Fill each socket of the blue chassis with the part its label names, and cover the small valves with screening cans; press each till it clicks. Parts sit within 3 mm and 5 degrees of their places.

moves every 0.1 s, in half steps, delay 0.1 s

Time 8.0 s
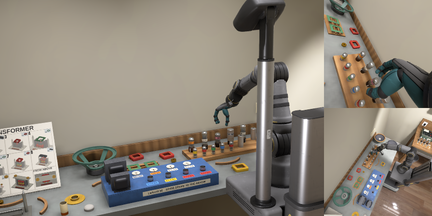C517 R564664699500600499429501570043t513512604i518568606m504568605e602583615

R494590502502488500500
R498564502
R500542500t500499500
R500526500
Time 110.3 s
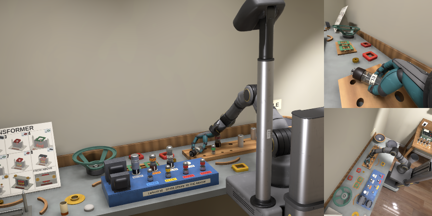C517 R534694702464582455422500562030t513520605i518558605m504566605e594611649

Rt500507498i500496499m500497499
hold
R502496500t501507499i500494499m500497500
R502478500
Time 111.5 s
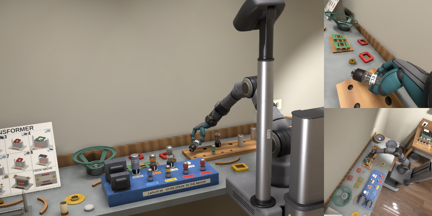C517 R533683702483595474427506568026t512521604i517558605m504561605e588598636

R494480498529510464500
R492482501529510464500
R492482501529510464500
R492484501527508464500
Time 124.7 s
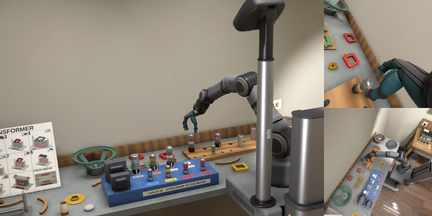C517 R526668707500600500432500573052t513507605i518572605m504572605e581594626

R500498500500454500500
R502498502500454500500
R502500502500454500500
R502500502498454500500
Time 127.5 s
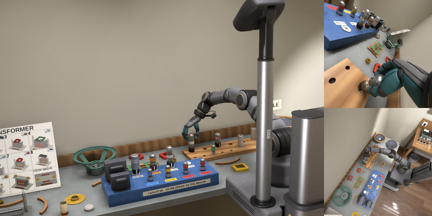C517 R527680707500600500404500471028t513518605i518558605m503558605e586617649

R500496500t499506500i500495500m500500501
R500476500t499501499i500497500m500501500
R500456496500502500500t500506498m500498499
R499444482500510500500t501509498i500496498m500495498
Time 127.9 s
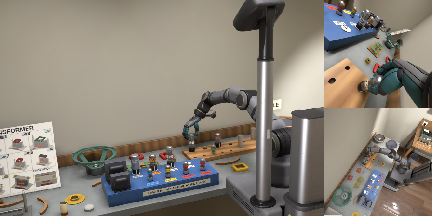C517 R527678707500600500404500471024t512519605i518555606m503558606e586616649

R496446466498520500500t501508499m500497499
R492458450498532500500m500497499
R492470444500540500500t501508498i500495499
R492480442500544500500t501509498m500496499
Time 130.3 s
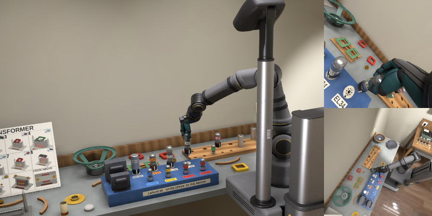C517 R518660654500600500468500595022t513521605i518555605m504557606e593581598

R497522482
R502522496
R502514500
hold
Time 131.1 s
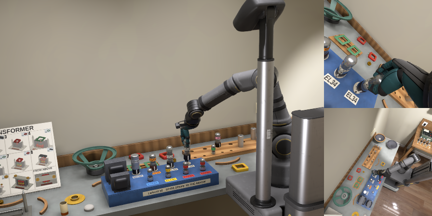C517 R517664651501600500474500597022t513521605i518555605m504557606e591582598

R494508502504492496500
R498506502
R500506502
R502510502
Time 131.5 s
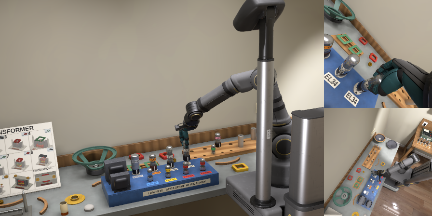C517 R516666651503600502471499596022t513521605i518555605m504557606e589582598

R500516502
R502518502
R502514502
Rt501509498i499494498
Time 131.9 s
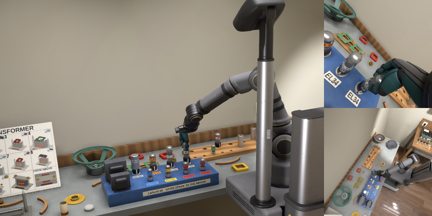C517 R516669651503600502471499596022t513521605i518555605m504557606e588583598

hold
hold
R500502500t501506499i500497499m500497499
R500504502t500502500i500499500m500499500
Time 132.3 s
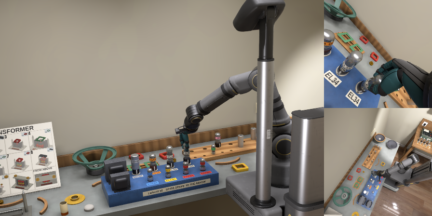C517 R516669651503600502471499596022t514521605i518554605m504557606e587583599

Rt500499500i500501500m500501500
Ri500501500m500502500
Rt500498500i500502500m500502500
R502496500t500498500i500502500m500503500
R502470500498500502500t500495500i500506500m500506500
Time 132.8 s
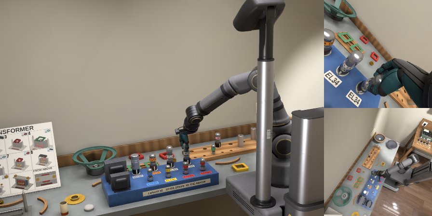C517 R516670651503600502471499596026t514519605i518557605m503559606e587583599

R502442502496500504500t499495500i500507500m500506500
R501434512i500506500
R500448522496500504500
R498474534
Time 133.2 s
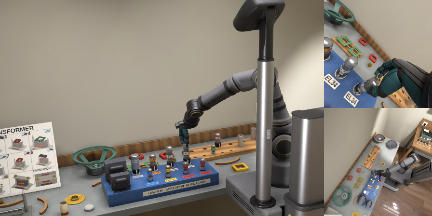C517 R516662651501600501471500596037t513514605i518563605m503565606e591582598

R497492538
R498508528
R499518514
R500524504
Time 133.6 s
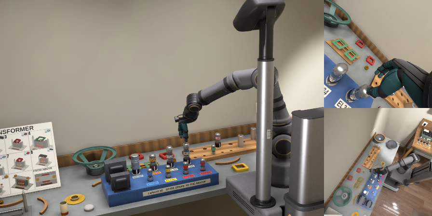C517 R515660657500600499471501596038t513514605i518564605m503565606e590582600

R502528502
R504534502
R502540502t499501500
R502540502
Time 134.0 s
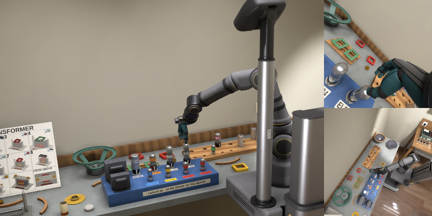C517 R515661657499600499471501596039t513513604i518564605m503565606e589582600

Rt500501500
Rt500501501
R502538504
hold
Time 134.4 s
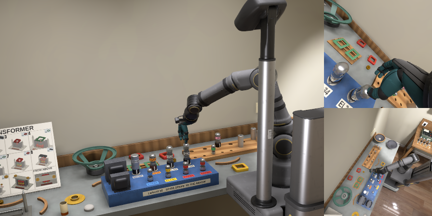C517 R515662657498600497470503595038t513514603i518564605m503565606e589582600

R502534504t500497502i500504500m500503499
R502516504t500492502i500507500m500507499
R502496506t500491502
R507482520t500490502m500504500
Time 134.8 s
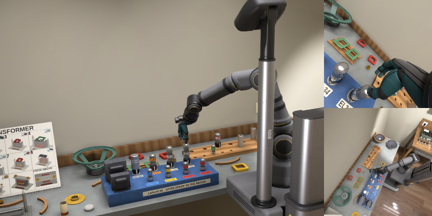C517 R515662657499600497470503595044t513513604i518569605m503570605e589582600

R515472537506498500500t499490501
R525476570504494502500t500498499
R535492598502492502500t500502499
R546508615502490500500t500503499
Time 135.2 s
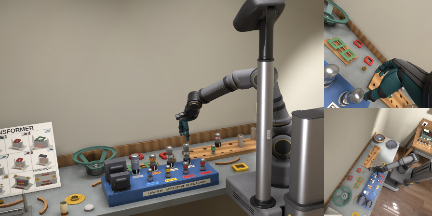C517 R518658665500600499469501595055t513504605i518571605m503572605e590582602

R559514616502490500500t500502500
R570516609502488500500t500501500
R582518602500488502500
R593518592500486502500
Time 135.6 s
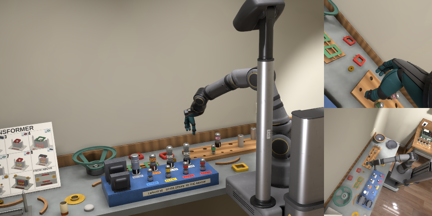C517 R528661684500600499462501593052t513507605i518571605m503572605e589584608

R602518581500486500500
R611518568502486500500
R616518558502486500500
R620518551502486500500
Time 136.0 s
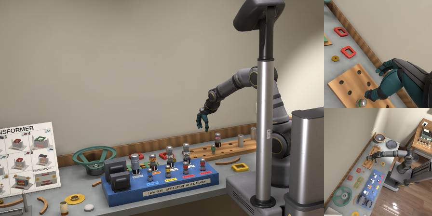C517 R543663697500600499456501590052t513507605i518571605m503572605e593584613

R622518549500486500500
R624520549500486500500e536508531
R624518549500488500500
R622520547500488500500
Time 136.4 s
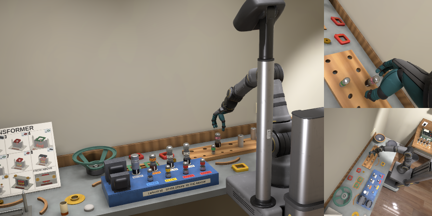C517 R567667707499600499448500585052t513507605i518571605m503572605e602585620

R618522546500488500500
R603530541
R581536532502494500500
R547536519502496498500
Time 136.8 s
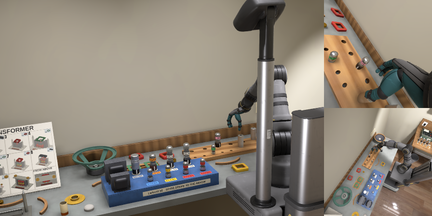C517 R585671714499600499443500582052t513507605i518571605m503572605e607588626

R521530509
R506522502
R500514502500500500500
hold
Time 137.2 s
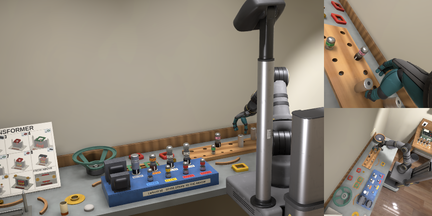C517 R591677717500600500441500581052t513507605i518571605m503572605e610590630

hold
R500500500
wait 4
R500500500
hold
hold
R498518494t500504500i500495500m500495500
R497536490
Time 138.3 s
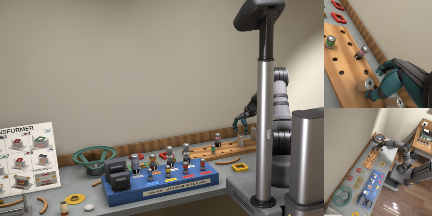C517 R591677717500600500441500581052t513507605i518571605m503572605e610590630

R497548492t500504500i500495500m500495500
R500542496t500504500i500495500m500495500
R498528500t500504500i500495500m500495500
R500512500t500504500i500495500m500495500
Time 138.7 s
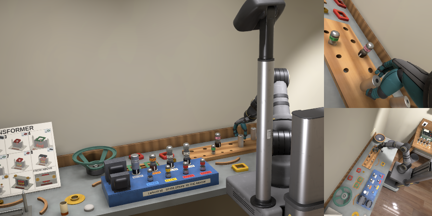C517 R590685715500600500441500581040t513512605i518564605m503565605e612592633

Rt500504500i500495500m500495500
Rt500504500i500495500m500495500
Rt500505500i500495500m500495500
Rt500505500i500495500m500495500
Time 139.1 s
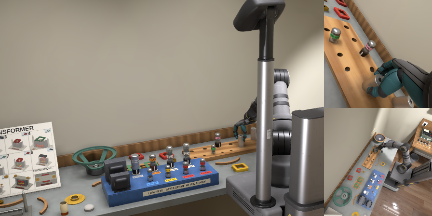C517 R591686715500600500441500581031t513516605i518559605m503560605e612593633

Rt499505500i500495500m500495500
R500496500t499500500i500495500m500497500
R498478498t500504499i500498499m500499499
R490456495t501509498i499497499m500499499
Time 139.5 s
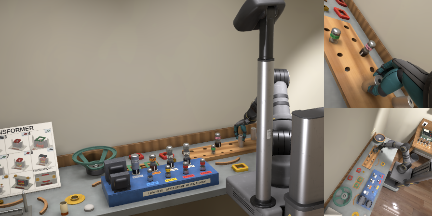C517 R590685715500600500441500581025t513517605i518554606m503555606e611592632

R463440483500498500500t501511498m500499499
R431438467500494500500t501510498i499495499m500497499
R404448455500492500500t500507499
R392462448500492500500t500506499i500495499
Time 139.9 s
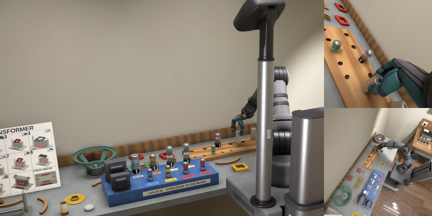C517 R583676712500600500440500580023t513520604i517555606m503556605e607587625

R386472446498492500500
R384474444498490500500t500508498
R384474444500490500500t500509498i500494498
R384476444500490500500m500496499
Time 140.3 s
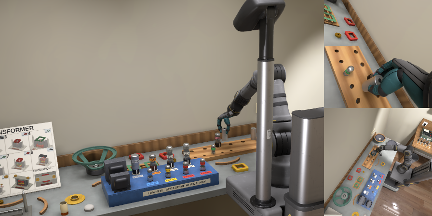C517 R562670702500600500436500577023t513520604i518554606m503556605e601584618

R384476444500490500500
R382476444500490500500
R382476444500488502500
R384476444500488502500
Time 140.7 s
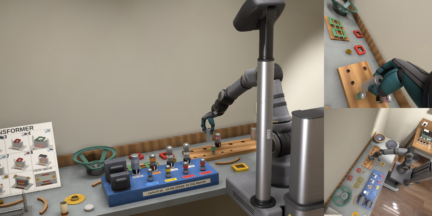C517 R542666692500600500431500572022t513520604i518554605m503556605e596584614

R384476444498488502500t501507499i499496499
R384476444498490500500t501506499i499497499m501497499
R384476444500490500500
R386476444500490500500t500507499
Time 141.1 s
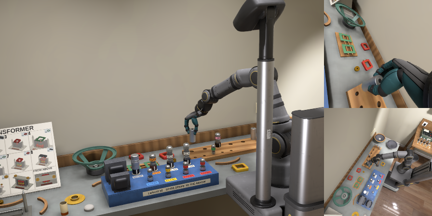C517 R521662682500600499426500567023t513519605i517554605m503556605e590585613

R389476438500488502500i500496499
R395474429500488502500
R402474419500488502500
R411474408500490500500
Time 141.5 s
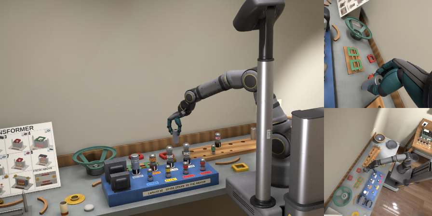C517 R501658670500600500422500562023t513519605i518554605m504556605e583587611

R423476399500490500500
R434476392500490500500
R448476385500490502500
R457478381500490502500t500508498
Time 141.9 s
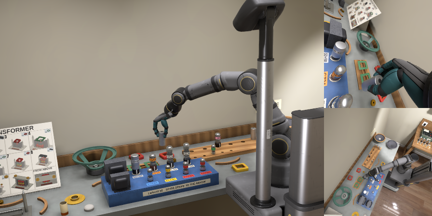C517 R488654654500600500418500558023t513519605i518554605m504556605e579587608

R463480376500490500500t499507498
R467484376498490500500
R467496378498492500500t500506499
R470512388498492500500
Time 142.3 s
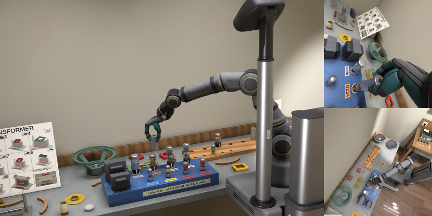C517 R481651632500600500415500553023t513519604i518554605m504556605e579586601

R478534413500494500500t500507499
R486548443500496500500
R494548472
R499538490
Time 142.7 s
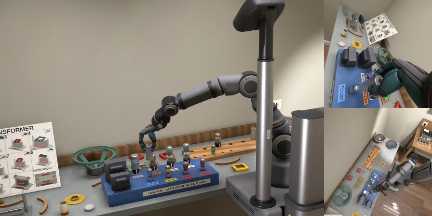C517 R476655615500600500413500549023t513519604i518554605m504556605e576587597

R500522500
R502514502
hold
hold
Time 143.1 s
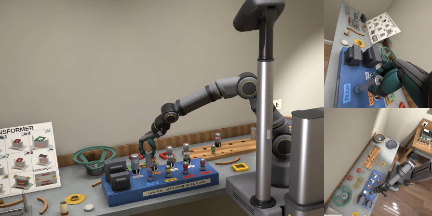C517 R476661614500600500413500549023t513519604i518554605m504556605e574588596

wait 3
R502498504
hold
R502498504
hold
hold
R502502500502500500500
R502510500
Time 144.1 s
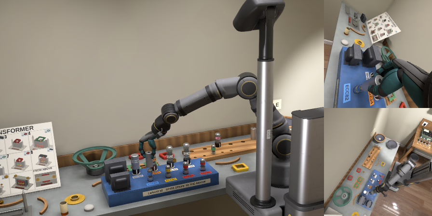C517 R476661614500600500413500549023t513519604i518554605m504556605e574588597

R502528500502500498500
R500544500
R500552500
R502548502
